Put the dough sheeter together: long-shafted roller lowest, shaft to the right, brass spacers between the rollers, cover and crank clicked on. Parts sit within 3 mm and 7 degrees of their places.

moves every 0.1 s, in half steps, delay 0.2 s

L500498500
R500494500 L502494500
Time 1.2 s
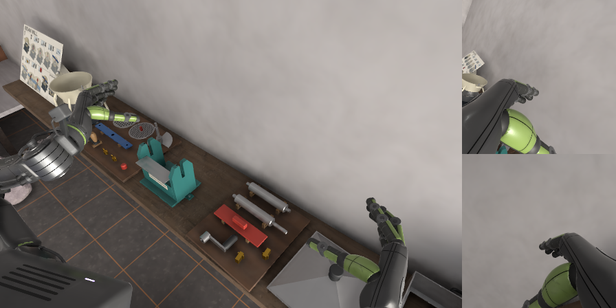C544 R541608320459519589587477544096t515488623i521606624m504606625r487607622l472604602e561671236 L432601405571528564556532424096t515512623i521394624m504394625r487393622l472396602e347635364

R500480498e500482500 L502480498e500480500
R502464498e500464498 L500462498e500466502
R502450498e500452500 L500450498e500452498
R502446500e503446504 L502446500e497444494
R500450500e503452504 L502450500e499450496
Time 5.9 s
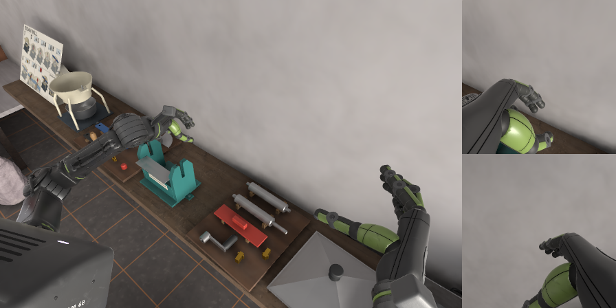C544 R541589320459519589587477544096t515488623i521606624m504606625r487607622l472604602e561653236 L467651429552583521507520402040t515481624i524426625m506425625r490460566l479461560e378653382

L581560464502530522500
L580556460504528522500
L577552457506528521500
L576548453508530521500
L574544451508530521500e560508503
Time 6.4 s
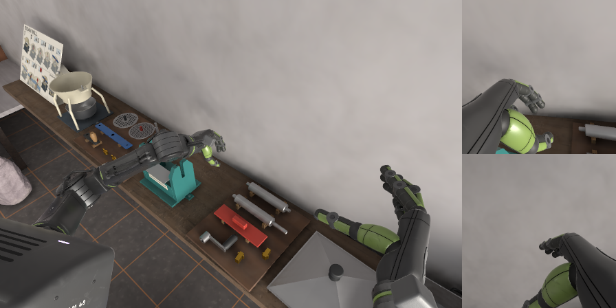C544 R542589320459519589587477544096t515488623i521606624m504606625r487607622l472604602e561653236 L488668420538592511477520405041t515481624i524426625m506425625r490460566l479461560e395660383

L571540448510530520500
L566534442512530520500
L564532439512530520500
L557530444512528518500
L546530453511524514500
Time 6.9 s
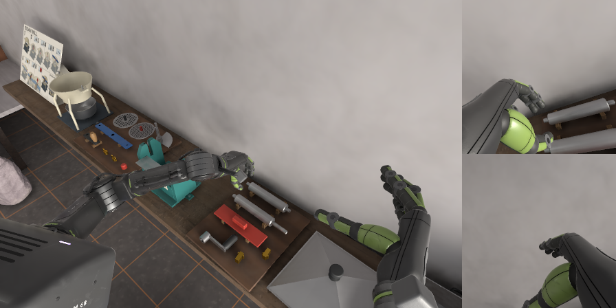C544 R542589320459519589587477544096t515488623i521606624m504606625r487607622l472604602e561653236 L507679406521597511447521418041t515481624i524426625m506425625r490460566l479461560e411663383

L530536468510518510500
L517538481507514507500
L505524493
hold
hold
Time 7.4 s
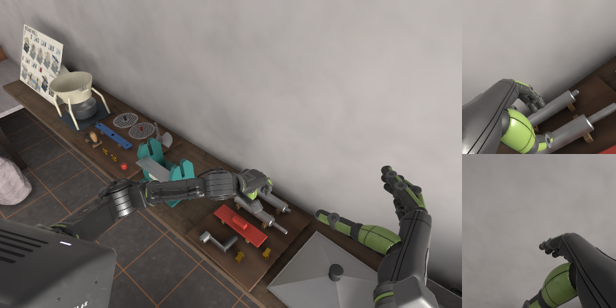C544 R542589320459519589587477544096t515488623i521606624m504606625r487607622l472604602e561653236 L515688398514598516433521429041t515481624i524426625m506425625r490460566l479461560e417665381

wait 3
L496496501
hold
hold
L498498498
L494508499
L488522500
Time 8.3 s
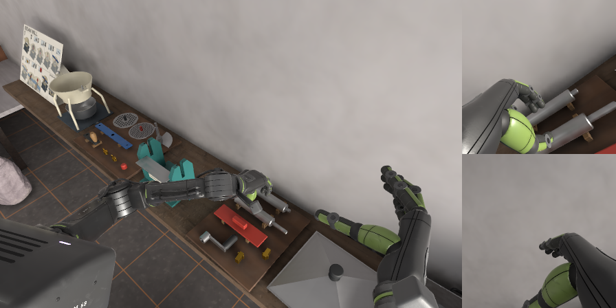C544 R542589320459519589587477544096t515488623i521606624m504606625r487607622l472604602e561653236 L515688399514598515433521428041t515481624i524426625m506425625r490460566l479461560e417665381

L486532501
L488534500498500502500e485506499
L490532502
L492530502
L494530499
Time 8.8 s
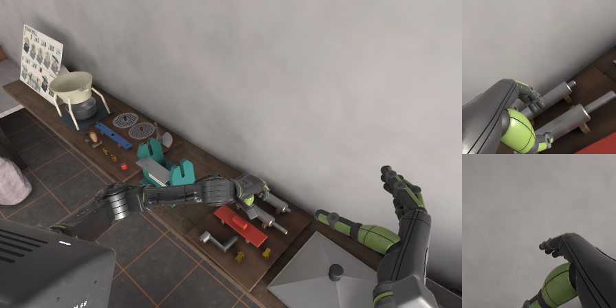C544 R542589320459519589587477544096t515488623i521606624m504606625r487607622l472604602e561653236 L512695399513598515433520428041t515481624i524426625m506425625r490460566l479461560e413667380

L496524499
L496520501t500492499i500504499m500503499l500500499
L498516498t500498500i500502500m500502500l501500500
L498508498t500489498i500505499m500505499r500500499l500500499
Lt500502501i500498501m500499501r500500501l500500501
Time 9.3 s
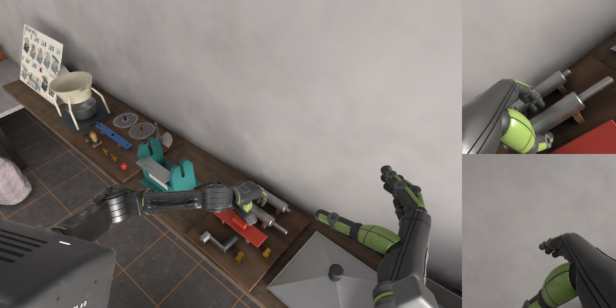C544 R542589320459519589587477544096t515488623i521606624m504606625r487607622l472604602e561653236 L511702399513598515433520428036t515478624i524427625m506426625r490460566l478461559e412670379

L498498500t501490498i500504499m500504499r500500499l500500499
Lt500505501i500504501m500504501r500500501l500500501
Li500511500m500511500
Lt500498500i499500500m501500500
Lt501483496i499504498m500504497r500500498l501499498
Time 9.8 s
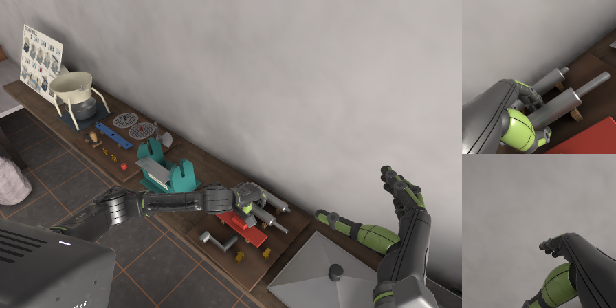C544 R542589320459519589587477544096t515488623i521606624m504606625r487607622l472604602e561653236 L511703399513598515433520428028t516474624i524431625m506431625r490460566l479461559e412671379

Lt502471491i499507496m500507495r500500497
Lt502472490i499511496m499510495
Li499514496m499513495r500500497l500500497
Lr500500497
Lt503475491
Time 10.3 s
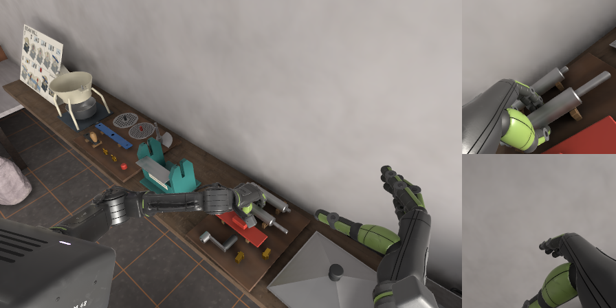C544 R542589320459519589587477544096t515488623i521606624m504606625r487607622l472604602e561653236 L511703399513598515433520428022t515470623i523433624m506433624r491460563l479460557e412671378

Lr500500497l501499498
hold
Lt503474490i498513496m500512496r499500497l500499498
hold
Lr500499498l500500498
L500494498
Ll500499498
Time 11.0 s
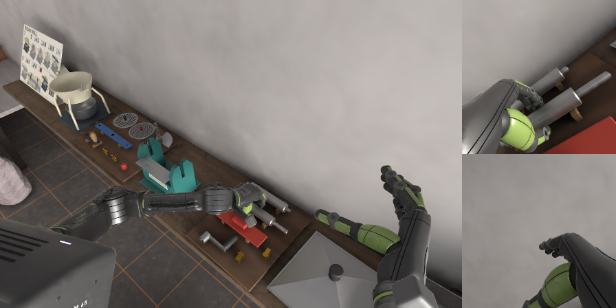C544 R542589320459519589587477544096t515488623i521606624m504606625r487607622l472604602e561653236 L511703399513598515433520428022t515470623i523434624m507434624r490459558l479459552e412671379

Lr499499499
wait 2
L498476498r500499499
L496458501
L493440503498500502500
L485432505495500505500
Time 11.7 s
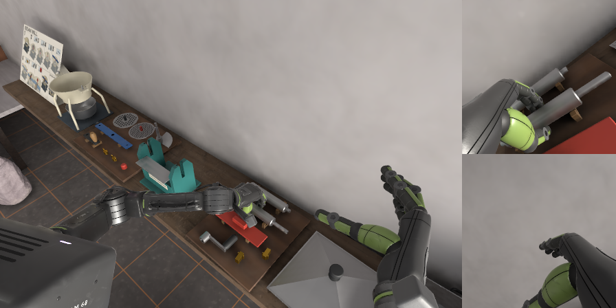C544 R542589320459519589587477544096t515488623i521606624m504606625r487607622l472604602e561653236 L511701399513598515433520428022t516470623i523434624m507434624r490458556l478458551e412669379

L470420516490500510500
L456418525483498516500
L441416534479498518500e489442527
L432420537477500521500e483438526
L425424543477500521500
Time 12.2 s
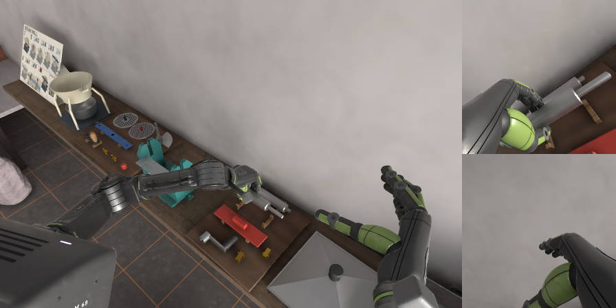C544 R542589320459519589587477544096t515488623i521606624m504606625r487607622l472604602e561653236 L504682403504600505433507426022t516470623i523434624m507434624r490458556l478458551e411658385

L425428543477498521500
L421432544477498521500
L419438546479500520500
L414448549479500520500
L410458550477500521500e479450508
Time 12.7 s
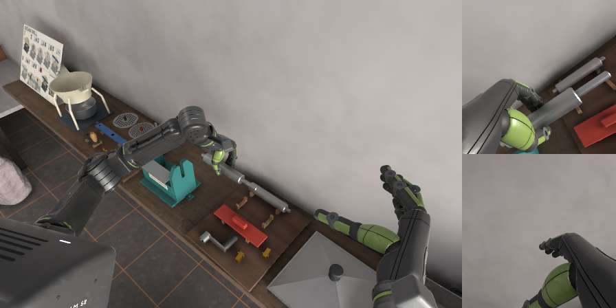C544 R542589320459519589587477544096t515488623i521606624m504606625r487607622l472604602e561653236 L483664413486598484435479427022t516470623i523434625m507434624r490458556l478458551e407644389

L406472551477498521500e473446507
L406482551479498520500e474448505
L406496551480500522500e480454502
L406504551479500520500e488460502
L411512548479498518500
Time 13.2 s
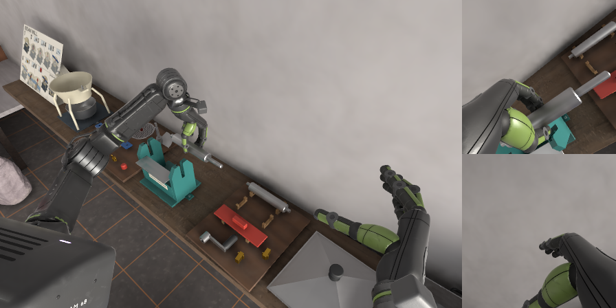C544 R541589320459519589587477544096t515488623i521606624m504606625r487607622l472604602e561653236 L458657426469588464442453434022t516470623i523433625m507433624r490458556l478458551e400632391

L424516541483498518500
L448528528488500512500
L470536514493500507500
L487526505
L496506499
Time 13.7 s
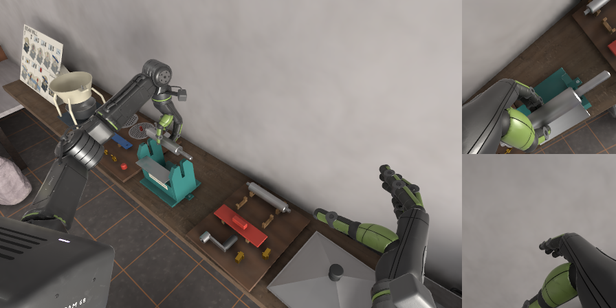C544 R541589320459519589587477544096t515488623i521606624m504606625r487607622l472604602e561653236 L438663436458576450450435443022t516470623i523433625m507433624r490458556l478458551e401629391

hold
hold
hold
hold
L501496496
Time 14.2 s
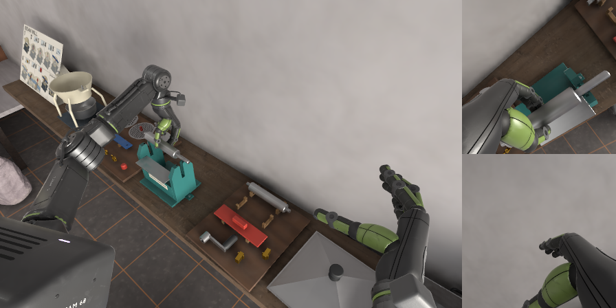C544 R541589320459519589587477544096t515488623i521606624m504606625r487607622l472604602e561653236 L437665437457575450451434443022t516470623i523433625m507433625r490458556l478458551e400630391

L503496495
hold
L501494496
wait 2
L496500491
L493506485498502498500
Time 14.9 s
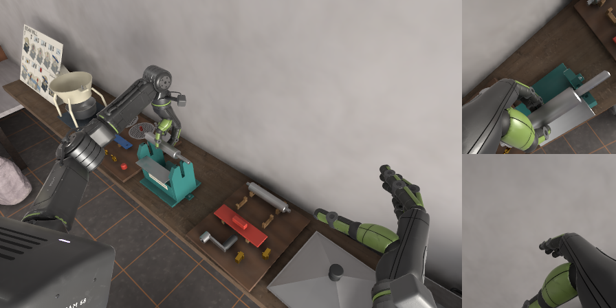C544 R541589320459519589587477544096t515488623i521606624m504606625r487607622l472604602e561653236 L437665437457575450451434443022t516470623i523433625m507433625r490458556l478458551e400630391

L494504489
hold
hold
Lt502475491i498514496m499513495r500499500
hold
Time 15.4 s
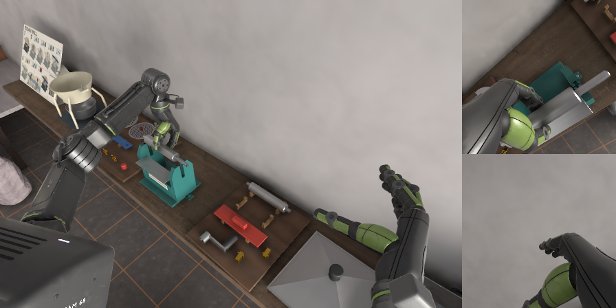C544 R541589320459519589587477544096t515488623i521606624m504606625r487607622l472604602e561653236 L436667435457575449450434444022t516470623i523433625m507433625r490458556l478458551e398632391

L502496498
L502500498
L500506498
L499510496
L499512496
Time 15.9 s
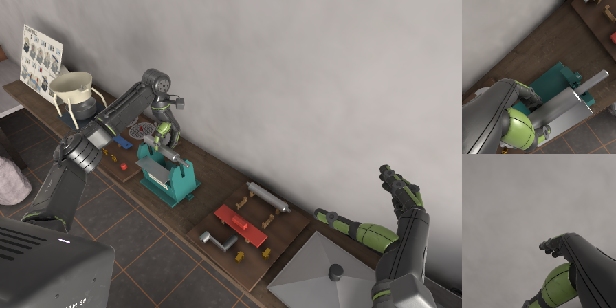C544 R541589320459519589587477544096t515488623i521606624m504606625r487607622l472604602e561653236 L436668435457575450450434444021t516469623i523432625m506433625r490457556l478458551e398632391

L502512498
L502516498
L501522496
L499526496
L500526498500498500500
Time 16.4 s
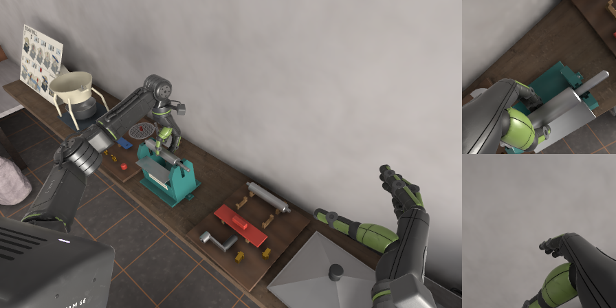C544 R541589320459519589587477544096t515488623i521606624m504606625r487607622l472604602e561653236 L436674435457575450450434444022t516469623i523432625m506433625r490457556l478458551e397635390

L500528498
L502526498
L501520496t501476491i499516495m500514494
L501512496
L500506498
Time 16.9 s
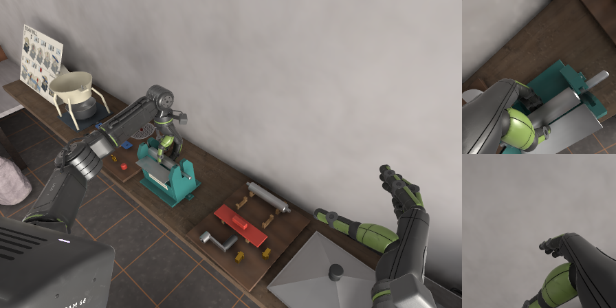C544 R541589320459519589587477544096t515488623i521606624m504606625r487607622l472604602e561653236 L436682435457575449450434444021t516469623i523433625m506433625r490457556l478458551e397638390

L500502498
hold
hold
hold
L500496498
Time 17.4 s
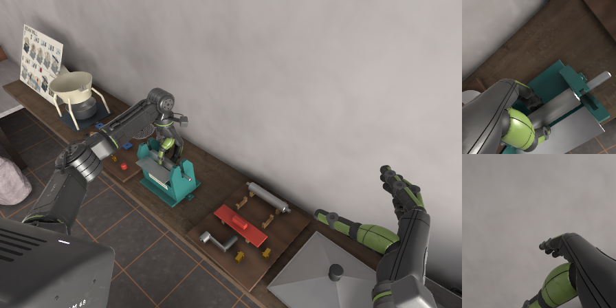C544 R542589320459519589587477544096t515488623i521606624m504606625r487607622l472604602e561653236 L436683435457575449451433444022t515470624i523433625m507433625r490457556l478458551e397639390

hold
hold
hold
L500494498
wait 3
L499498496t501482494i499510497m499510496
L499500496t500495499i500503499m500503499
L497500496t500501500i500499500m500499500
Lt500503500i500497500m500497500
L497500496t500507500i500495500m500496500
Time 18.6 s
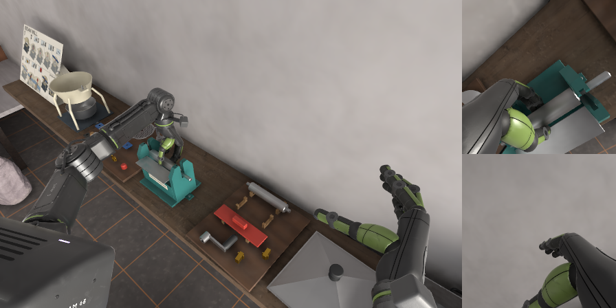C544 R541589320459519589587477544096t515488623i521606624m504606625r487607622l472604602e561653236 L436683435457575449451434444023t516470624i524432625m507432625r490457556l478458551e397639390

Lt500510501i500495500m500495500r500500503l500501501
Lt499510501i500496500m499496500r500502506l501502505
Lm499497500r500502504l500502504
Lt500501500i500501500m499501500r500502506l501501506
Li500503500r500501505l500501504
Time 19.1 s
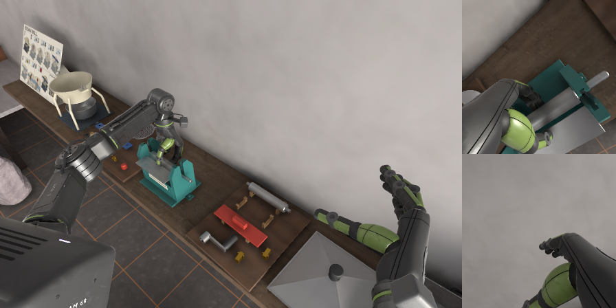C544 R541589320459519589587477544096t515488623i521606624m504606625r487607622l472604602e561653236 L436684435457575449450434444041t515481624i524424625m507424625r490458560l478460554e396639390

Lt500498500l501501504
Lm500501500l500500502
L502492502
L513474514
L523456522502504500500
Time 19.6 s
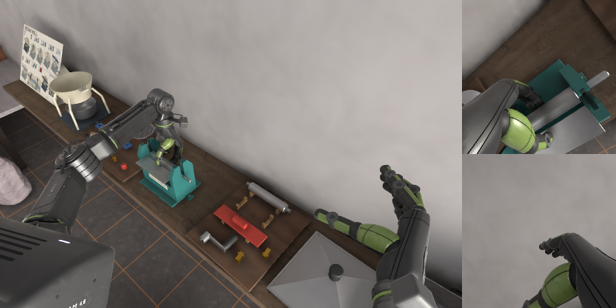C544 R542589320459519589587477544096t515488623i521606624m504606625r487607622l472604602e561653236 L436684435457575449450434444039t515480624i524426625m506426625r490460566l479461559e397639390

L525448522507514495500
L519450517512524490500
L509450506514526487500
L502454500512524490500
L499470496507514495500
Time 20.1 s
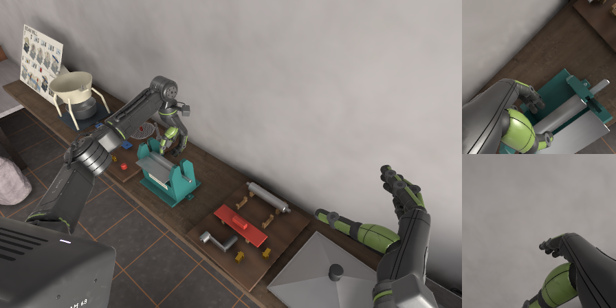C544 R542589320459519589587477544096t515488623i521606624m504606625r487607622l472604602e561653236 L441673441456580459441440447038t515480624i524427625m506426625r490459566l478461559e402633391

L499490496502506498500
L500498498
hold
hold
Lt500504501i499494501m500506497
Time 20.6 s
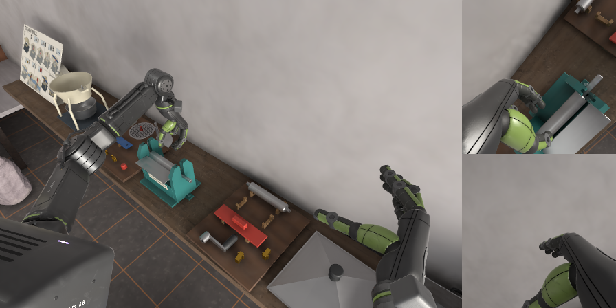C544 R542589320459519589587477544096t515488623i521606624m504606625r487607622l472604602e561653236 L441669441456583466434444450038t515480624i524427625m506426625r490459566l478461559e400632391

Lt500514502i497483502m499521485
Lt500525500i494474500m499527468
Lt500527498i493474497m500523456
Lt500520497i494484496m501511468
hold
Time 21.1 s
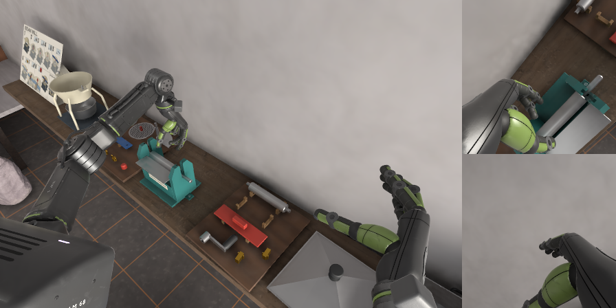C544 R541589320459519589587477544096t515488623i521606624m504606625r487607622l472604602e561653236 L441669441456583466434444450054t515497626i520406627m505451602r490459566l478461559e400632391

Lm501501494
Lm500500495
hold
hold
hold
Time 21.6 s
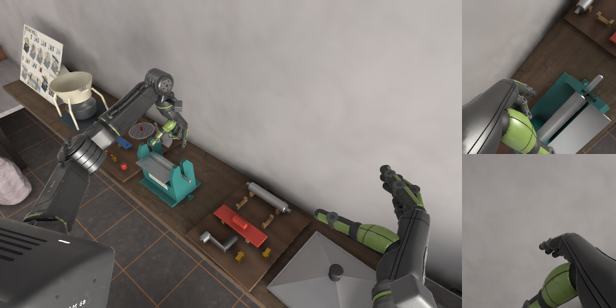C544 R541589320459519589587477544096t515488623i521606624m504606625r487607622l472604602e561653236 L441669441456583466434444450071t515512623i515395624m506457575r490459566l478461559e400632391

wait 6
L514488475505508495500t500494501i500512502
L525476452509518492500t500489501i500518502
L535468436512524490500t500486501i500517501
L541466429514528487500t500487500i500512500
L545464424514530487500t500488500i500511500e473500495
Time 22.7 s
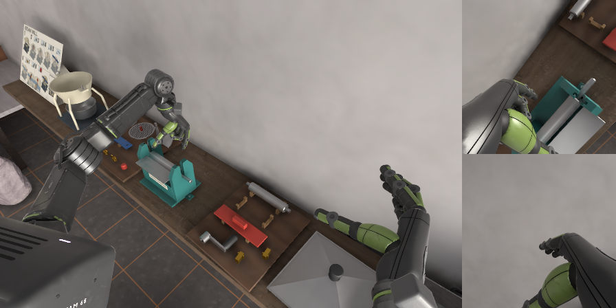C544 R541589320459519589587477544096t515488623i521606624m504606625r487607622l472604602e561653236 L445666435456586474428449454057t515504624i515408626m506457574r490459566l478461559e395634390

L544464422514530487500t500487500i500512500
L543464425513530485500t500487500i500512500
L544466422513530485500t500489500i500512500
L544472420513530485500t500490500i500505500
L546480420513530485500t500491500i500505500
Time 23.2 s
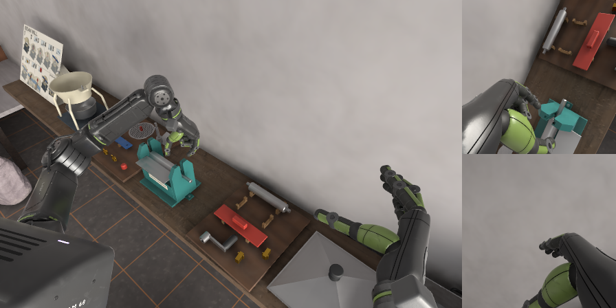C544 R542589320459519589587477544096t515488623i521606624m504606625r487607622l472604602e561653236 L458657417463593498411464470028t515485624i515426625m506457574r490459566l478461559e390634389

L546492420514530487500t500501500
L546504420514530487500t501495499i501511498m500500499r500500499l501500499
L542518423513530485500t500496500i500502500m500499500r500500501l501500500
L541528427513530485500t501490498i501508498r500500499e500516498
L539540429513532485500t501481495i502516495m500500498r500500497l500500498
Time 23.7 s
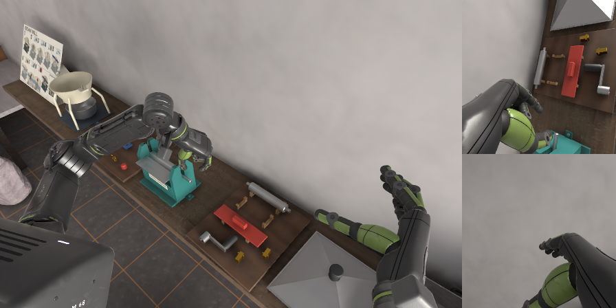C544 R542589320459519589587477544096t515488623i521606624m504606625r487607622l472604602e561653236 L471655397478596519403479493015t515477624i516436625m506457573r490459565l479461559e392637389

L536546434513530485500t500498500i500502500m500500501r500501500l500500501
L534554434513530485500t499505502i498492502r500500501l500500501
L535554436513530485500t499510503
L535556436513532485500i499493501
L533556439515532485500
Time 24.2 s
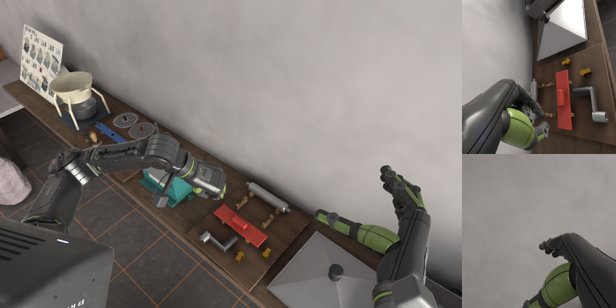C544 R542589320459519589587477544096t515488623i521606624m504606625r487607622l472604602e561653236 L482667380498593536402490518008t515470624i516438625m506456574r490460565l479461560e393645388

L531556439515530485500
L531558441514530487500
L530556445514528487500
L527556452512526488500
L518554466508520490500
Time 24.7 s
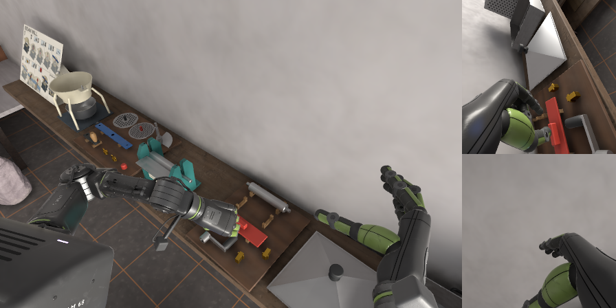C544 R542589320459519589587477544096t515488623i521606624m504606625r487607622l472604602e561653236 L493683364520587546411498545013t515473624i515434625m506456575r490460566l479461560e396657385

L510550480507514493500
L502532489
L499510496
hold
hold
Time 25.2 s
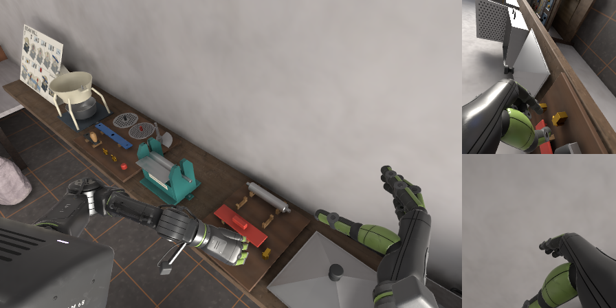C544 R542589320459519589587477544096t515488623i521606624m504606625r487607622l472604602e561653236 L497695358532582548417500556013t515473624i515434625m506456575r490460566l479461560e395663382

hold
hold
L496498501
L496498503
hold
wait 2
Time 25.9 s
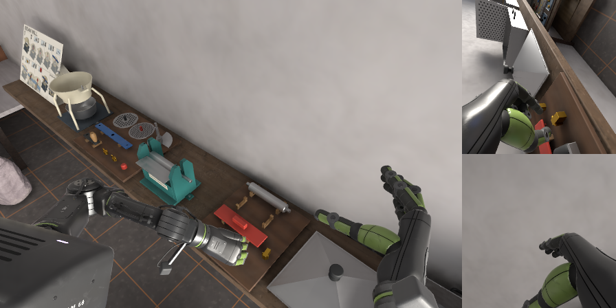C544 R542589320459519589587477544096t515488623i521606624m504606625r487607622l472604602e561653236 L497695358532582548417500556013t515473624i515434625m506456575r490460566l479461560e395663382

L502514498
L503528495
L503532493500502500500
L501528496t500499500
L500526498t500495499i500504499m500500499l500500499
L498520498t500497500i500502500l500501500
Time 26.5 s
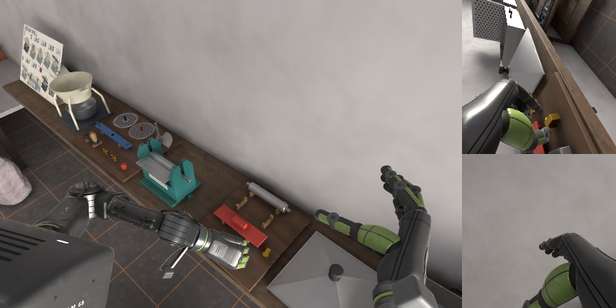C544 R542589320459519589587477544096t515488623i521606624m504606625r487607622l472604602e561653236 L498701357532582548418499557013t515473624i515434625m506456575r490460566l479461560e395666380

L498510498t500496499i500503499l500500499
L498502500t501492498i501506498m500500497r500500497l500500498
Lt500499500i500501500m500500501r499500500l500499500
Lt500496499i500503499m500500499r500500499l500500499
Lt501494499i501506499m500500497r500500497l501500497
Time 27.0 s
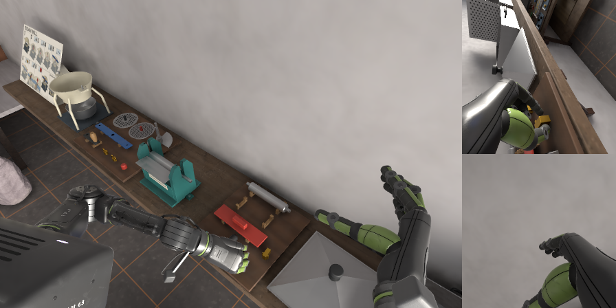C544 R542589320459519589587477544096t515488623i521606624m504606625r487607622l472604602e561653236 L498704357532582547418499557003t516466623i516440624m506456572r490460564l479461558e394667379

Lt501491498i501509498m500500497r500500497l501499497
Lm500500497r500500497
Lt500492498i501508498m500500497r500500497l501499498
Lt500491497i501509497m500500497l500500498
Lm500500497r500500497l500500498
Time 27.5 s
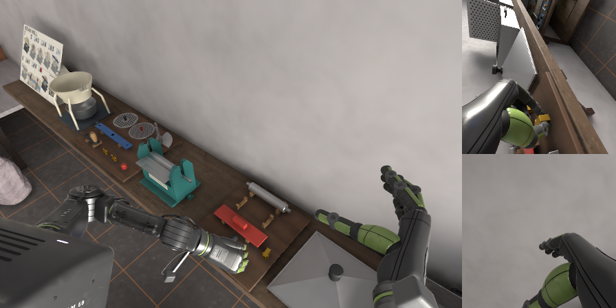C544 R542589320459519589587477544096t515488623i521606624m504606625r487607622l472604602e561653236 L498704357532582547418499557000t516464623i516441624m506456570r490460562l479460556e394667380

L498496498t501490497m500500497r500499497l500500498
L498482498m500500497l500499498
L498464500
L495452505500496500500m500499498r500499498l500499498e507476517
L492446510500490500500
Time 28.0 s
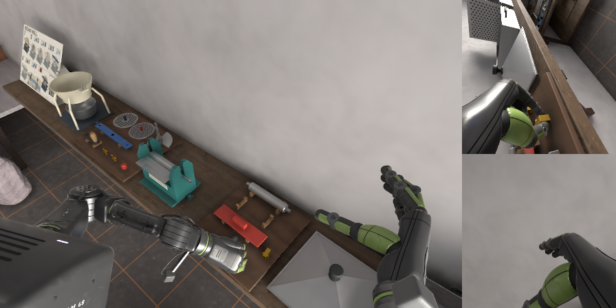C544 R542589320459519589587477544096t515488623i521606624m504606625r487607622l472604602e561653236 L497702357532582548418500557000t515464623i516442624m507456565r490459557l479459552e395666380

L483446519500480500500
L477446531502470500500m500500499r499498499
L473452540502464500500
L469454549502462500500
L465460553502462502500
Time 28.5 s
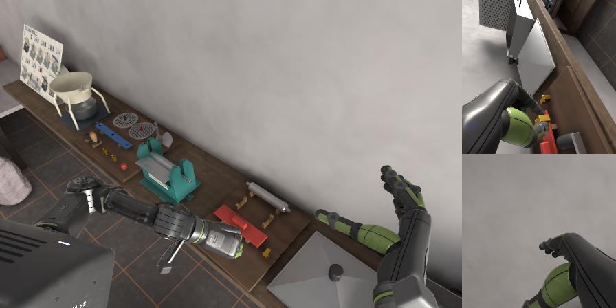C544 R542589320459519589587477544096t515488623i521606624m504606625r487607622l472604602e561653236 L494689363524582553409500542001t515464623i516442624m507455563r490457556l478458551e395661383

L463464554502462502500
L465468553502462500500
L464468556502460500500
L464470556502462502500
L464470558502462502500
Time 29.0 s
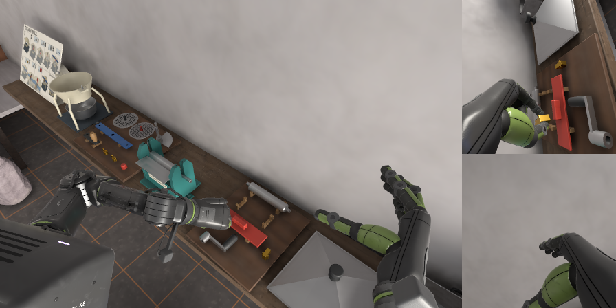C544 R542589320459519589587477544096t515488623i521606624m504606625r487607622l472604602e561653236 L484679378504581559400499508000t515464623i516442624m507455563r490457555l478458551e392656385

L464470558502462500500
L464468556502462500500
L464468556502462502500
L462468558504460501500
L464470558504462501500
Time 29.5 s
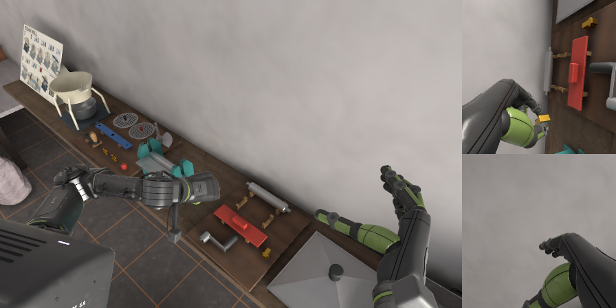C544 R542589320459519589587477544096t515488623i521606624m504606625r487607622l472604602e561653236 L473671393483580557404499473000t515464623i516442624m507455563r490457555l478458551e391652386

L464468558502462500500e501478506
L462470558502462500500
L462474558502462500500
L466480555502464502500
L469486549502470502500
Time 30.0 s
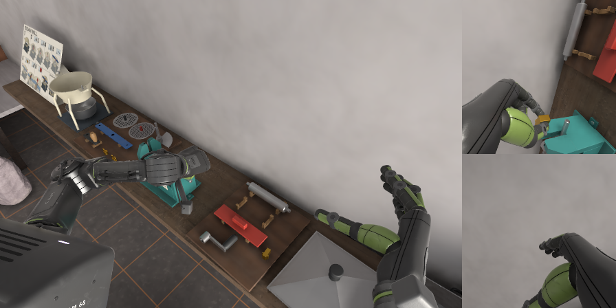C544 R542589320459519589587477544096t515488623i521606624m504606625r487607622l472604602e561653236 L463664409463579549420500440000t515464623i516442624m507455563r490457555l478458551e391648387

L477504537502478500500
L483520526502486500500
L490518510
L496506501
hold
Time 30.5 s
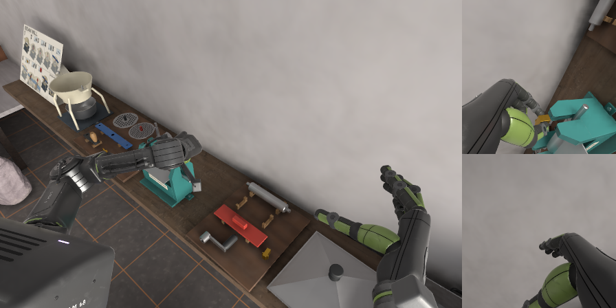C544 R542589320459519589587477544096t515488623i521606624m504606625r487607622l472604602e561653236 L456665419453579541434500424000t515464623i516442624m507455563r490457555l478458551e390648387

hold
hold
hold
L499498496
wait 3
L500502500499502496500
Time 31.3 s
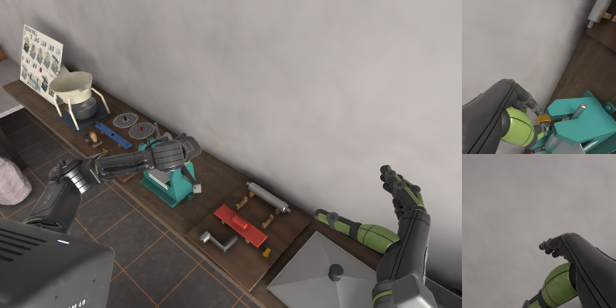C544 R542589320459519589587477544096t515488623i521606624m504606625r487607622l472604602e561653236 L456665419453578541434500425000t515464623i516442624m507455563r490457555l478458551e390648387

L498506500498504492500
hold
L498500498
hold
hold
